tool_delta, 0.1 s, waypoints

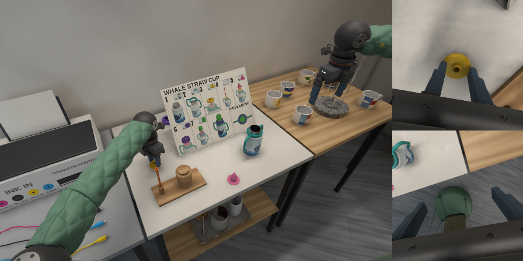R 445 448 662, 0 100 0, 93 0 37, 110. L -196 715 607, 1 100 0, 75 -1 -66, 36. Base. Camera 744, -2 67 74, 100 3 0

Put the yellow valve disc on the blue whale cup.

R500500500 L500499508500500500500
